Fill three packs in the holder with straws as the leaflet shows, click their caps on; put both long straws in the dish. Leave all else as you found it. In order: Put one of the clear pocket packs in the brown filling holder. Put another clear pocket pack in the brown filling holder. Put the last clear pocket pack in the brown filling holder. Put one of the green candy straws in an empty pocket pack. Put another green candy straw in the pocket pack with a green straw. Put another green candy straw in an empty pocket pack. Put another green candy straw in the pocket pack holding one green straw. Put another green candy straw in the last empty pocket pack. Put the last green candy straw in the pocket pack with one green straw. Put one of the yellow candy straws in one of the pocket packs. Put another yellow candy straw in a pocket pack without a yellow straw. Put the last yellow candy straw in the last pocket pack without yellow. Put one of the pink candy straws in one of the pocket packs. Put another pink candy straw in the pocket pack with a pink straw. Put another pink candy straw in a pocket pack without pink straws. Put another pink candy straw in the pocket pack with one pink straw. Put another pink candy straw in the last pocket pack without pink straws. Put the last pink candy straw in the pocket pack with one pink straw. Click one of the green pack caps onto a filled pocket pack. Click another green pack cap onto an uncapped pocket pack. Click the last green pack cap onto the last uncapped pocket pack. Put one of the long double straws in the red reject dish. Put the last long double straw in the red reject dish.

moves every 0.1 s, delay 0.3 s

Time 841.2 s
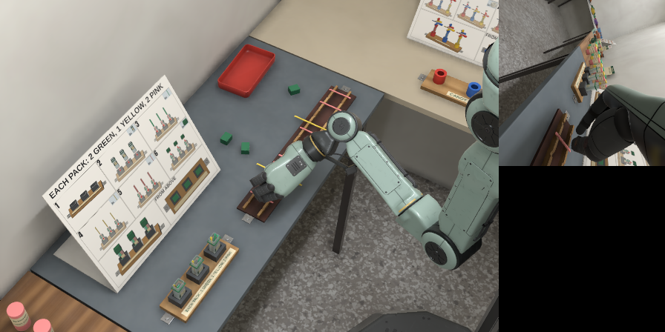C551 R511849511446579528442490419000t520543649i522570650m508552589r486548580e610821458

hold
hold
R500505500
R499511499
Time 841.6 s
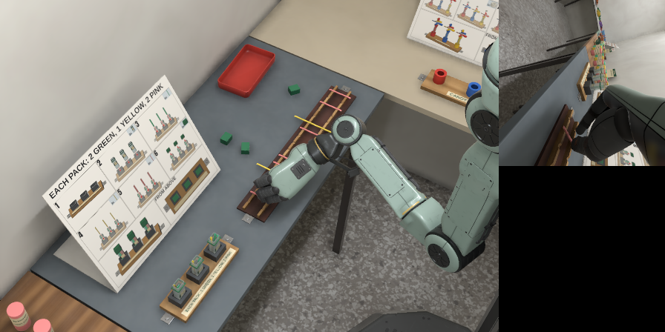C551 R512851513443577530444491417000t520543649i522570650m508552589r486548580e611821457

R500512499
R500510500t500502499i500499500
R500506500t500503499
R500503500t500505499i500497499m500500498r500500498
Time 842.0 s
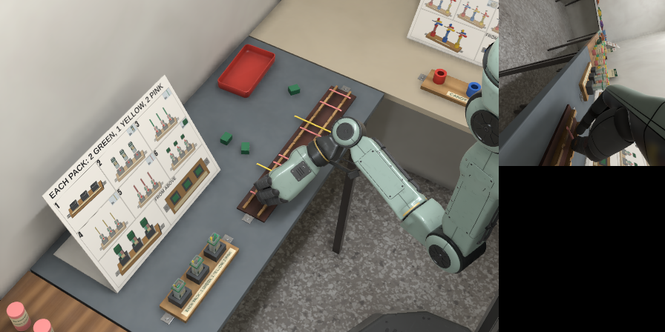C551 R512853512443577530444491417000t520543649i522570650m508552589r486548580e611821456

Rm500500496r500500496
hold
Rm500500496r500500497
Rm500500497r500501497
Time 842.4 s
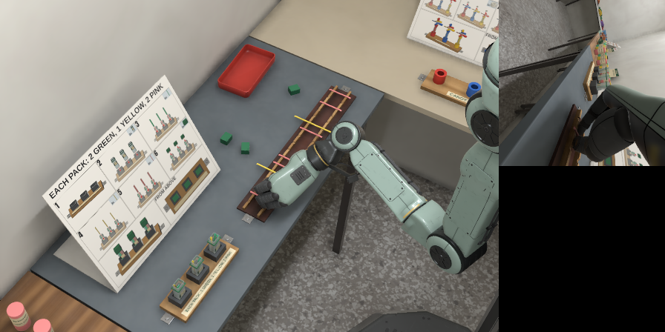C551 R512856512443577530444491417000t518546648i522568650m508552589r486548579e612821456

hold
hold
Rm500500499
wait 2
R500494500498500501500
R500488500496500503500
R500484501495500503500
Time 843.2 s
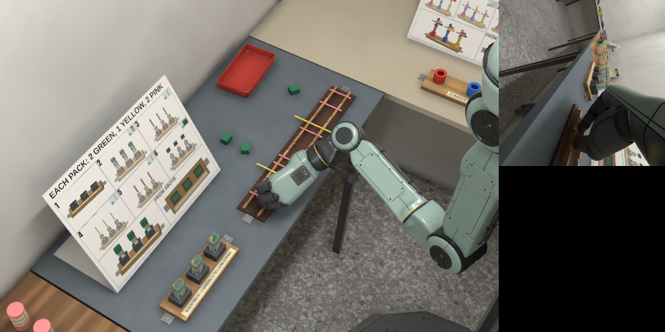C551 R512856512443577530444491417000t518547648i522568649m508553583r486549573e612821456

R500486501496500503500
R500491502
hold
hold
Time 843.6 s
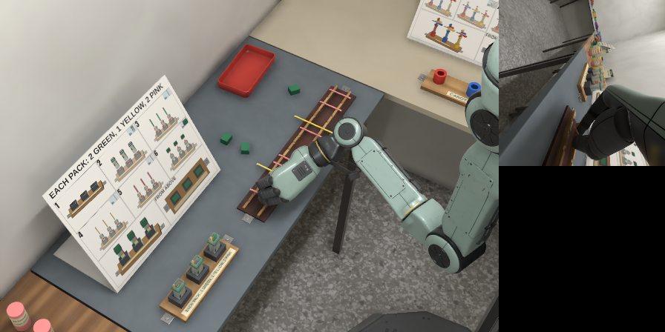C551 R512852512441576527445486418000t519547648i522568649m508553582r486549573e611821457

hold
R498498497498501499500
R495495494496502497500
R490492490493503494500
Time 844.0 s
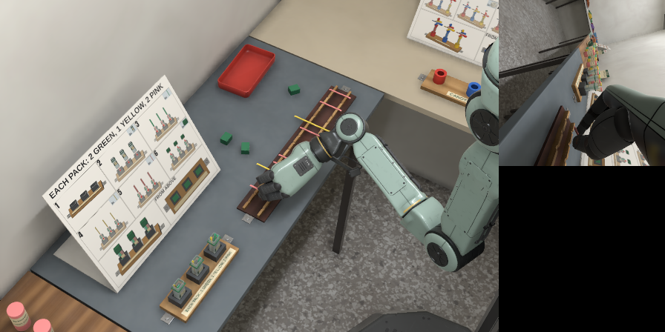C551 R512849513440576526445484418000t519547648i522568649m508553582r486549573e611821457

R486488487490504492500
R483485485488505491500
R481485483487506490500
R481485482486506490500
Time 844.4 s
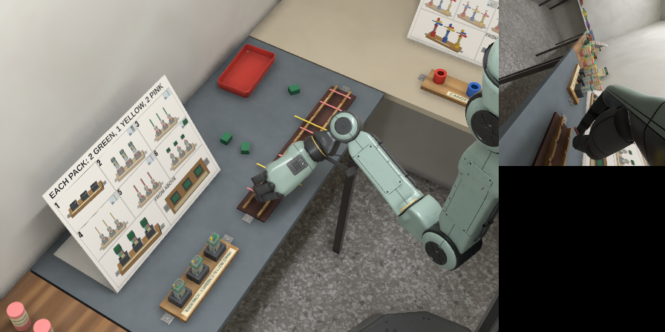C551 R509846508447583520439480423000t519547648i522568649m508553582r486549573e608821460

R481484482486506490500
R481485482486505490500
R480487481487505490500t500502499
R480488482487506490500
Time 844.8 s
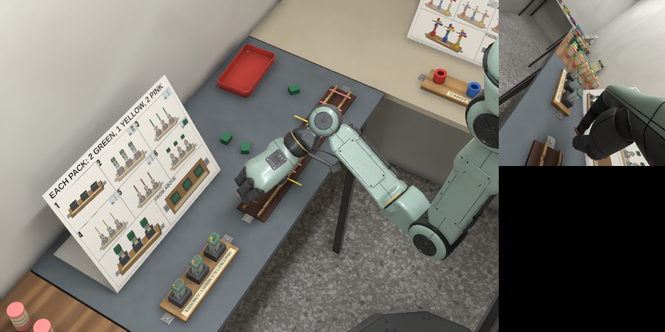C551 R502841501461592508430476432000t519547648i522568649m508553582r486549573e603821464

R480488481486506490500
R480489481486506490500i500498500
R480491481486506490500
R480491482487506490500
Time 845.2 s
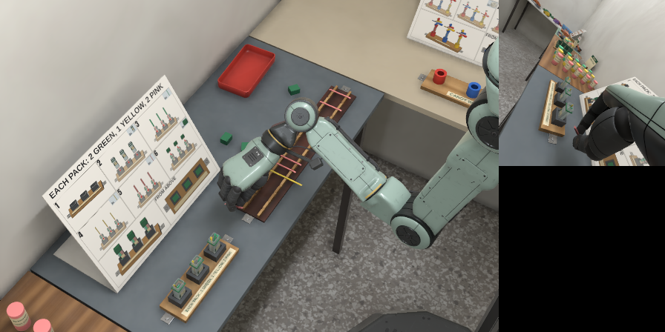C551 R493835491478597489420476445000t519547648i522568649m508553582r486549573e591818471

R480491482487506490500
R480492481486506490500t500502500
R480493481486506490500
R480493481487506490500
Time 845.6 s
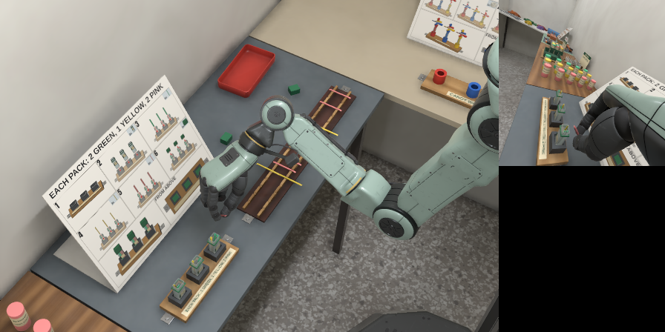C551 R485831483491596473413479456000t519547648i522568650m508553582r486549573e584816474

R480494481487506490500i501497499
R480496481487506491500t500503499
R480497480487506491500
R480498480487507490500
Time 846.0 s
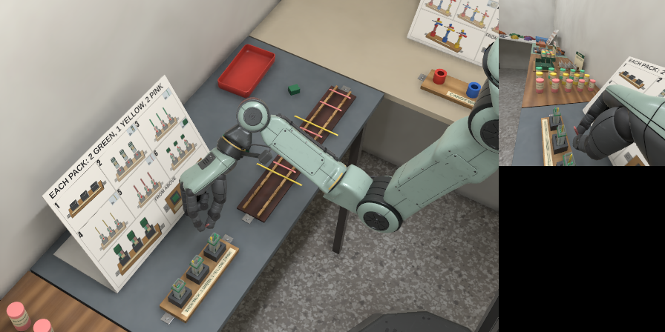C551 R477828473503589454406487468000t519547648i522568650m508553582r486549573e575813476

R480499480487507490500
R481500482488506491500
R484500483489505492500
R489500488492504494500
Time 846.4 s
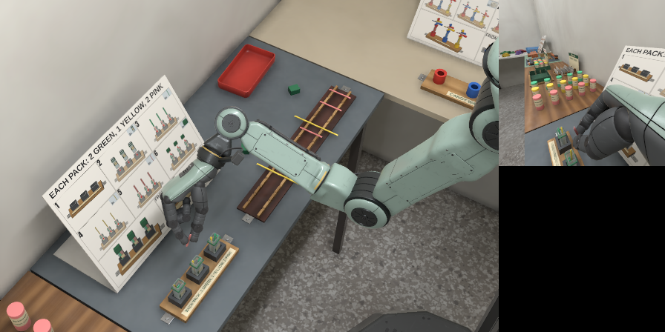C551 R468826463511576437402497479000t518547648i522567650m508553582r486549573e567809476

R493500493495503497500
hold
R499499499
hold
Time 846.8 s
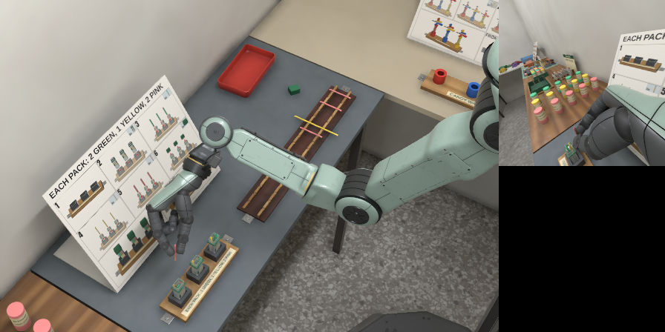C551 R462826457515565425401505485000t518548648i522567650m508553582r486549573e562807476

R500500500
R501501499
R502501494
R503502488
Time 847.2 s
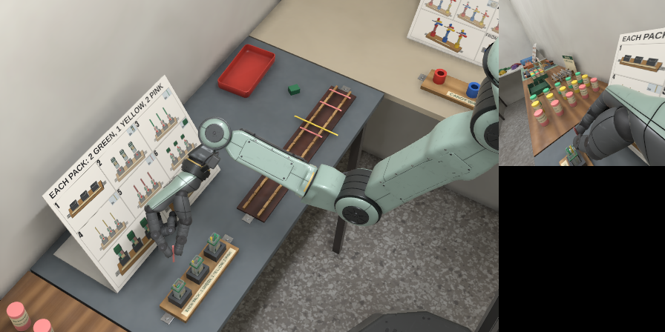C551 R461825456514564425401505486000t518547648i522567650m508553582r486549573e562807476

R504505481
R505507477
R503510484
R501514493499500499500
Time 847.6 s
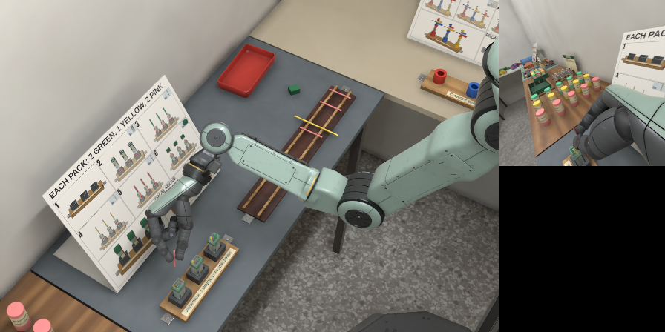C551 R462826452514564425401505486000t518548648i522567650m508553582r486549573e563808475

R500516498
R500516500
R501514500
R501511500t501502500i500498500
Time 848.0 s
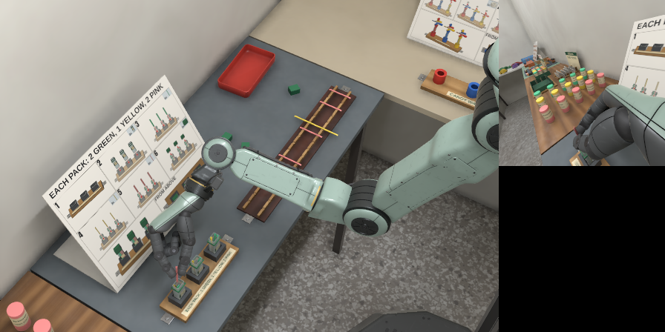C551 R464832446515564424401506486000t518548648i522567650m508553582r486549573e566810471

R500506500t500501500i500499500
R500503500t500499500i500500499
Ri500501500
R500500500t500499500
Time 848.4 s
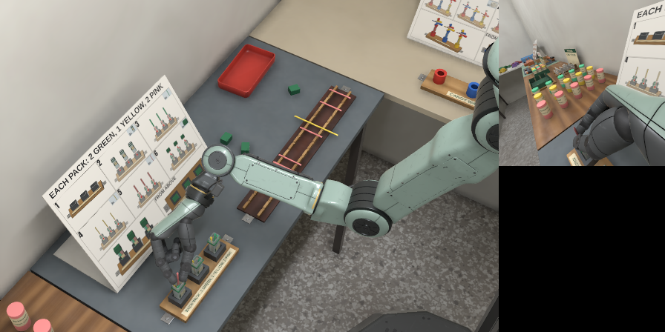C551 R464837446515563424401506486000t518547648i522567650m508553582r486549573e566810471

Rt500499500i500502500
Rt500497500i500502500
Rt501496500m500500502r500500502
Rt501496500i499502500m500500503r500499504
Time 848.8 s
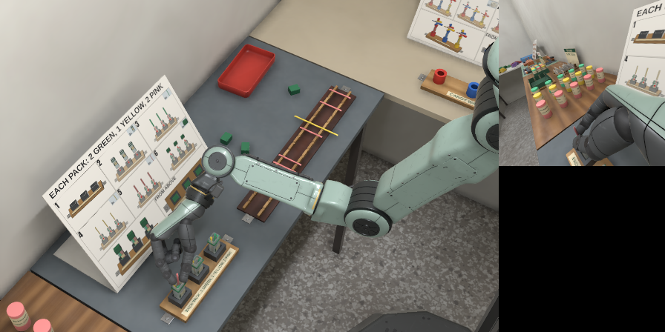C551 R464838446515563424401506486000t518546648i522569650m508553582r486549573e566810471

Rr500499505
Rm500500503
R500499500r500500502
R501493501501500501500m500500503
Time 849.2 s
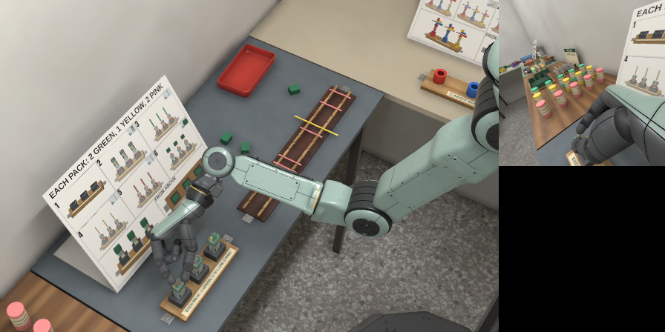C551 R464838446515564424401506486001t519542648i522571650m508553585r486549576e566810471

R503488505502499502500t501501500m500500503r500500501
R511488514506497504500
R518490523510495507500t500503499i500497499m500500498r500500498
R522491530512494509500t500501500i500498500m499500500r501500500
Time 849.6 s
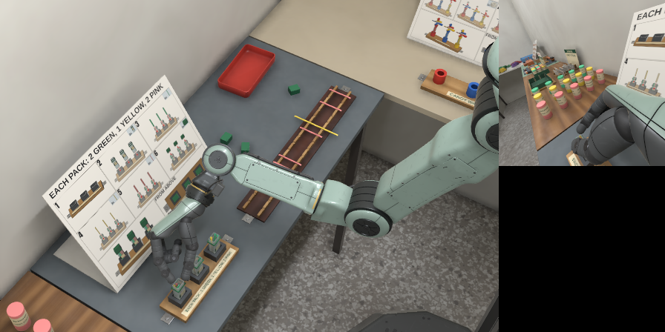C551 R464835447514565425401505486001t519541648i521571650m508552588r486548579e567810471

R524491532513493510500t500502500i500499500
R525492532514493510500i500499500m500500498r500500498
R525493532514493510500t500499501i500501501m500500501r500500501
R525496533514492509500t500501500i500499500m500500501r500500501
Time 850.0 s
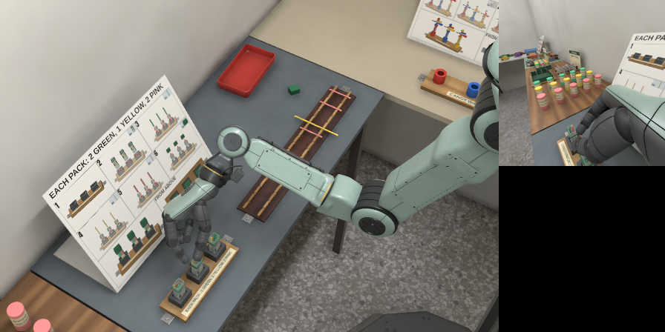C551 R473831460510579439403495477000t520543648i522570650m508552589r487548579e572812473

R526498533515492509500t500499500i500500501m500500502r500500502
R526500533515493510500
R526502533514493510500
R526504533514492509500i500500499
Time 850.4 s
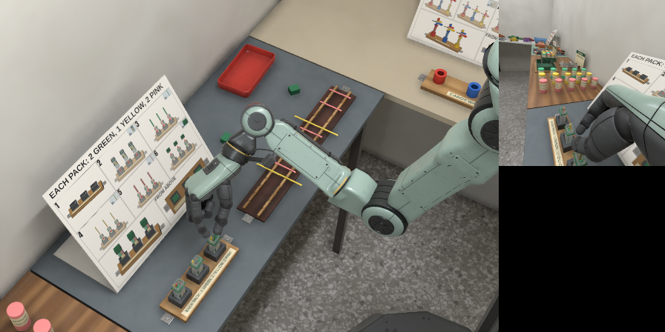C551 R484829475502591458407486465000t520544648i522569650m508552589r487548579e579815475

R526506533514492509500
R526507533515493510500
R526506533515493510500
R526507532514493509500
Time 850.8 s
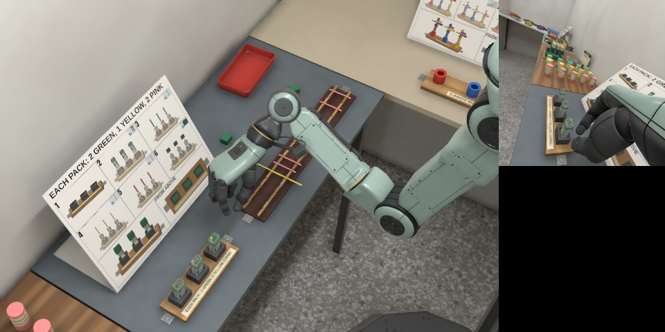C551 R494831489492597476413481454000t520543648i522569650m508552590r487548580e585816475

R525509533514493509500
R525512532515493509500
R525514532515493510500
R525516531514493510500
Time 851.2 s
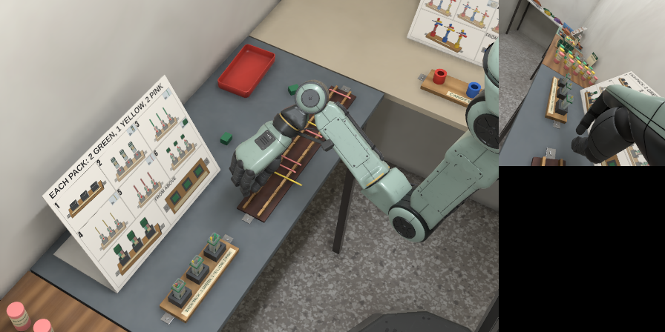C551 R504834504478597495422479441000t520543648i522569650m508553590r487548580e593818474

R525517531514493509500
R524518530515494509500
R524519530515494510500
R523518528514494509500
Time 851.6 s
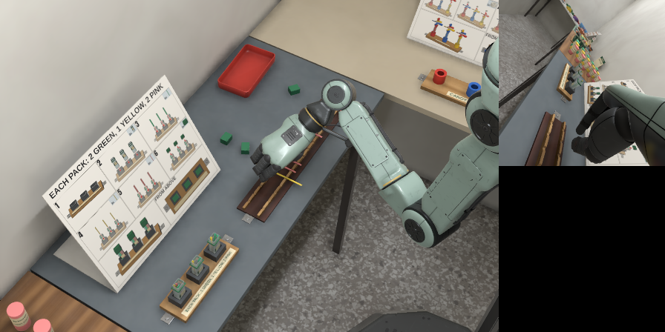C551 R515840519462592513432482429000t520543648i522569650m508553590r487548580e600820471

R520516526512495507500
R513514518508496505500
R507511509505498503500
R503506503
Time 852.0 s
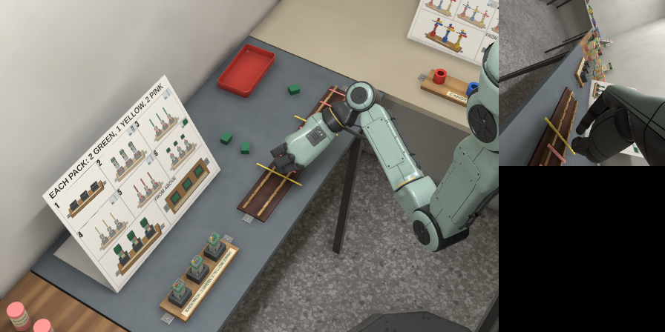C551 R524847532447581527441488420000t520543648i522569650m508553590r487548580e605821468

hold
R500500500
hold
R500501500
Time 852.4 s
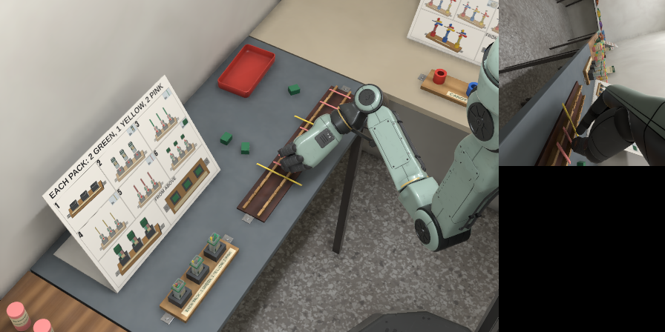C551 R527851536443576530444491417000t520543648i522569650m508553590r487548580e606821468

R499506500
R499511500
R500512500
R500510500t500501500
R500507500
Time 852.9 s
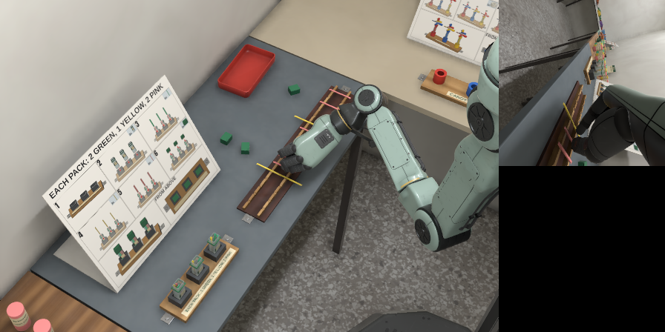C551 R527852536443577530444491418000t520543648i522569650m508553590r487548580e606821468

Rt500503499i500498499m500500498r500500498
Rm500499496r500500496
Ri500498500
Rm500500496r500500497
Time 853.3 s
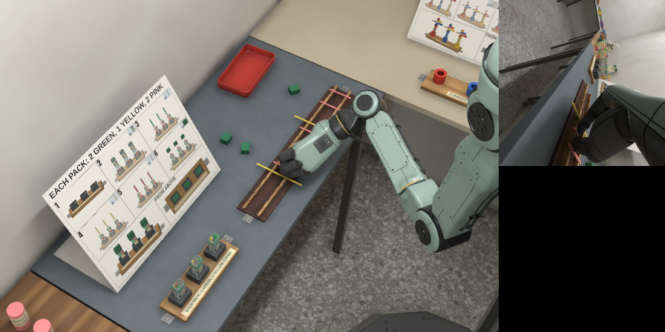C551 R527856536443576530444491418000t518544648i522569650m508553590r487548580e606821468

Rr500501497
Rm500501497
hold
Rt501502500
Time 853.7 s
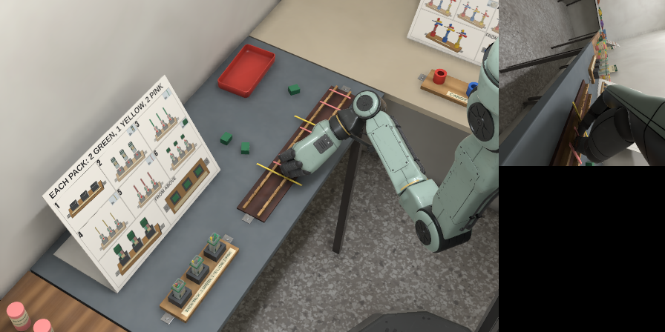C551 R527856536443576530444491418000t518545648i522567649m508552585r487548576e606821468

hold
Ri500499500
hold
hold
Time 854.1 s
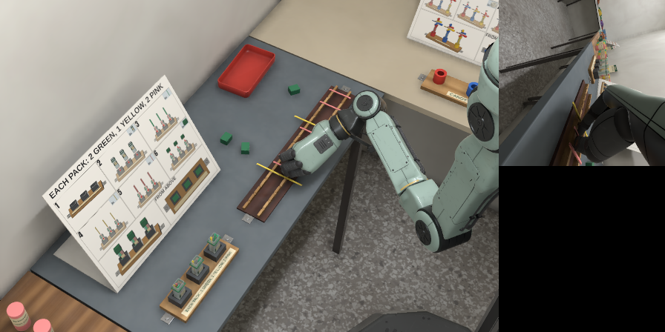C551 R527856536443576530444491418000t518546648i522567649m508553583r487549573e606821468

hold
R500495501498500501500
R500488501496500502500
R500485501496500503500t501502500
R500486501496500503500i500498499
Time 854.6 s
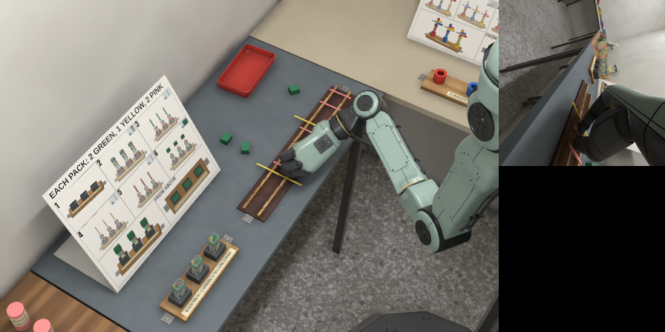C551 R527856536443577530444491418000t518546648i522567650m508553582r487549573e606821468

R501491501
hold
hold
hold
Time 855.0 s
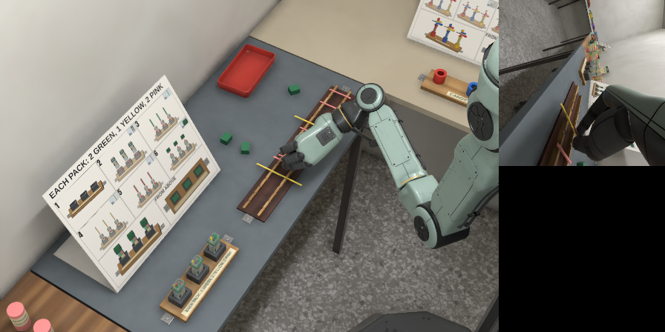C551 R527850537440576526444484419000t519546648i522566649m508553582r487549573e606820470

R496498496498501499500
R492496491496502497500
R486494485493503494500
R481491479490504493500t500503499
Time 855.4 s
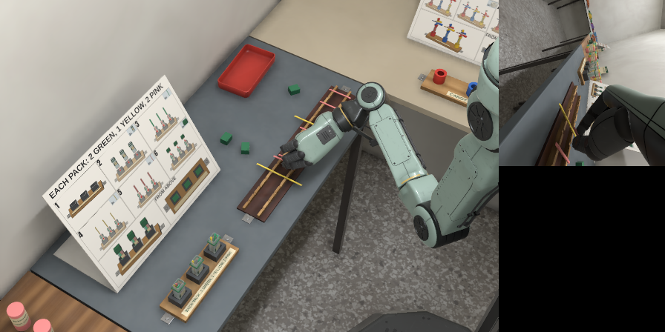C551 R527850536440576525444483419000t519546648i522566649m508553582r487549573e606820470

R477489475488505491500
R476488473487506490500
R475488473487506490500
R474488472487505490500
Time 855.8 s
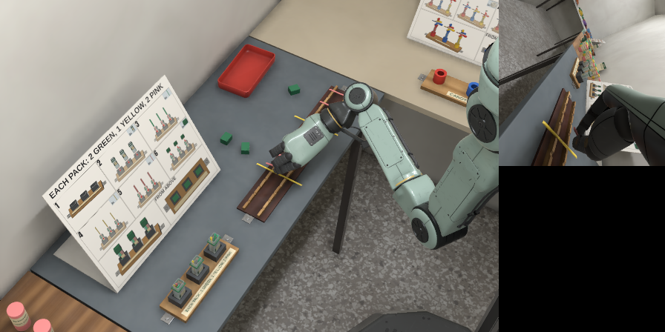C551 R519846527451586517437479426000t519547648i522567649m508553582r487549573e604820470

R474489472486505490500
R474489472486506490500
R475490472487506490500
R475490472487506491500
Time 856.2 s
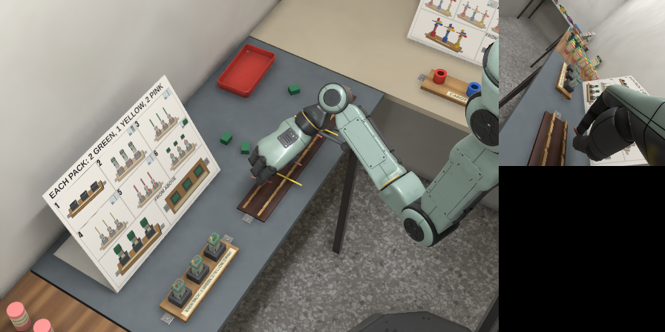C551 R510842516465594505428477435000t519547648i522567649m508553582r487549573e600820472

R475491472486506491500
R475491473486506490500
R475491473486506490500
R475492473486506490500
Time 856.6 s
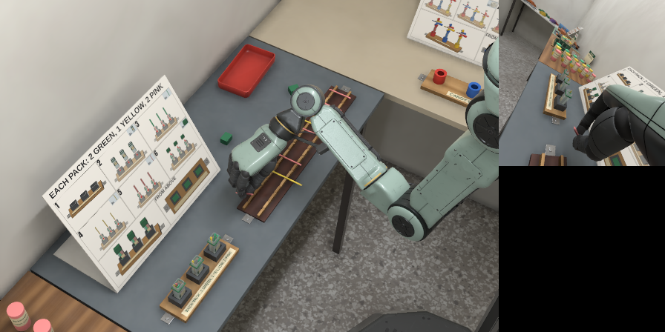C551 R499838502480597488418477447000t519547648i522567649m508553582r487549573e593818474

R475492473487506490500
R474491473487506490500
R475492473486507490500
R475493473486507491500
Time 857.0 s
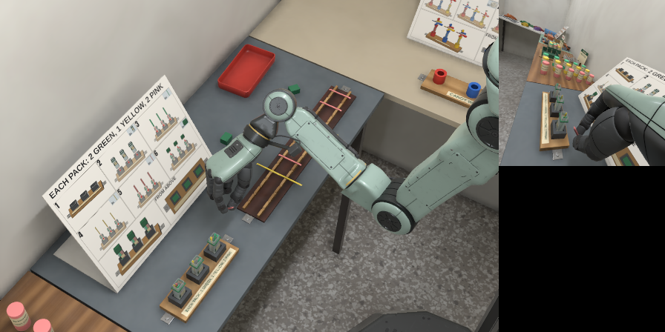C551 R488834489495595469411481459000t519547648i522567649m508553582r487549573e584816477

R475493472487506491500
R475494472487506490500
R475494472487506490500
R475494473487507491500
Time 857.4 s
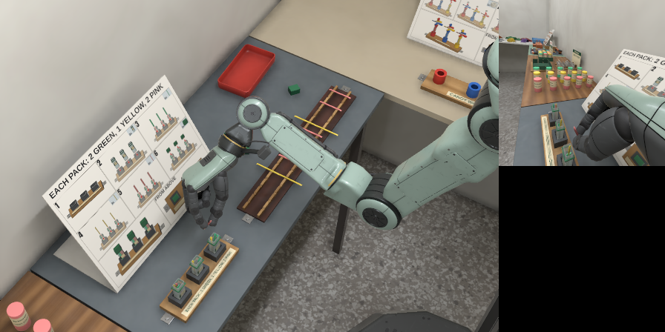C551 R478830476505586450405489471000t519547648i522567649m508553582r487549573e575812478

R477495475488507491500
R480496477489506492500
R486497483492504495500
R492499491495503497500
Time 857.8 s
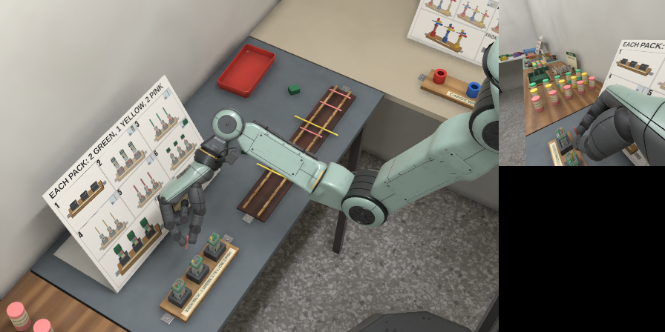C551 R467827463513573433402500481000t519547648i522567649m508553582r487549573e566809477

R496499496
R499499499
hold
hold
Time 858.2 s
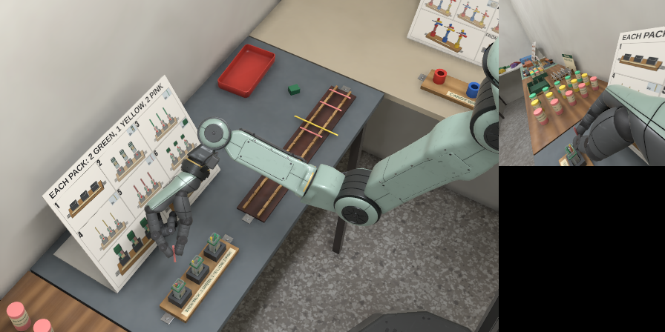C551 R461826456515564425401507486000t519547648i522567649m508553582r487549573e561807476

R502501495
R504502488
R506504481
R507507478500500501500
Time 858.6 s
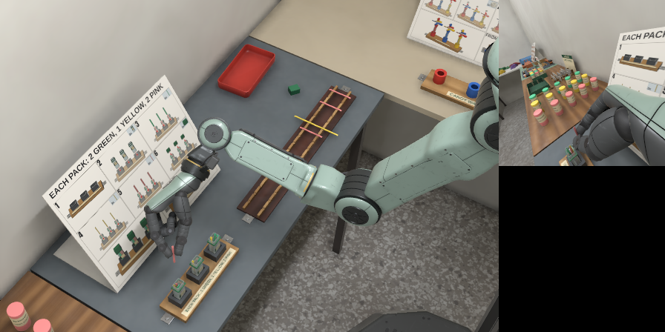C551 R461826456514564425401506486000t519547648i522567649m508553582r487549573e562807476

R505511484
R502514493
R500516498
R500516500
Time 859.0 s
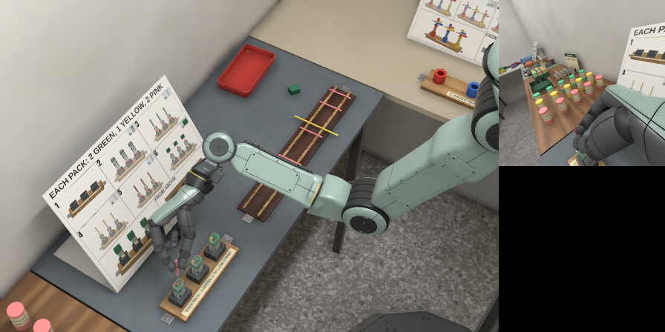C551 R464828448514565425401505486000t519547648i522567649m508553582r487549573e565809472

R501514500
R501511500t500501500i500499500
R500507500500500500500
Rt500499500i500500499
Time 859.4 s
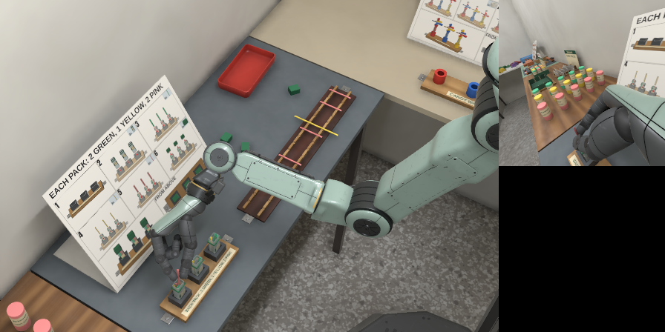C551 R464836447514564425401505486000t519547648i522567649m508553582r487549573e567810471

Ri500501500
Rt500499500
Rt500499500i500502500
Rt500498500i500502500
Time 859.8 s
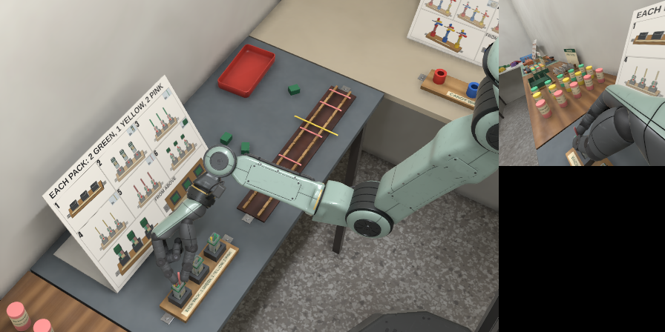C551 R464837447514564425401505486000t518546648i522567649m508553582r487549573e567811471

Rt501497500m500500502r500499502
Rt501497500i499502500m500499504r500499504
Ri500502501m500499504r500499505
Rt500498501i499502501m500499504
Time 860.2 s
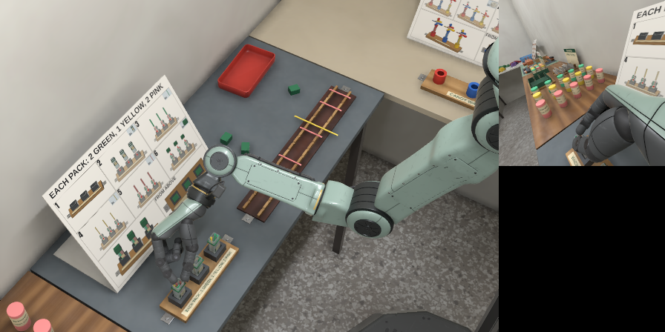C551 R464837447514564425401505486000t518544648i522569649m508553582r487549573e567811471

R500499500m500500503r500500502
R501494501m500501502
R503488505502499501500t500502500i500498500r500500501
R511487515506497504500
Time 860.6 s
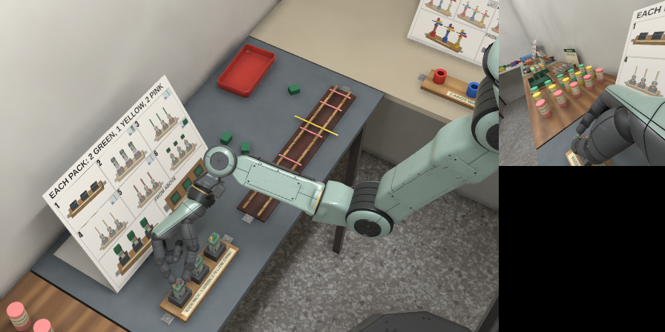C551 R464837447514564425401505486001t519541649i521572650m508552588r487548579e567811471

R519489525510495507500m500500501
R523491531512494509500
R525491534513493510500
R526493535514492510500
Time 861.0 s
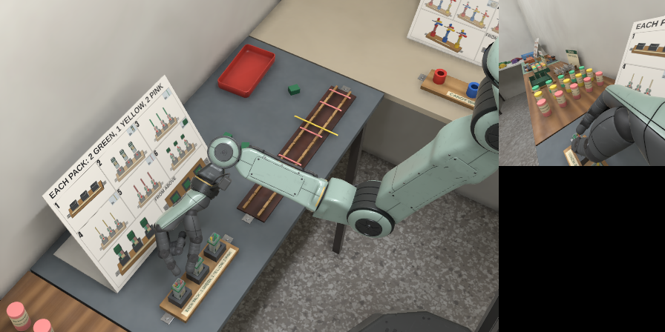C551 R467833451513570430401502483000t519542649i521570651m508553589r487548580e568811471

R526494535514492510500
R527496535514493509500
R527497535515493509500
R527500535515492510500
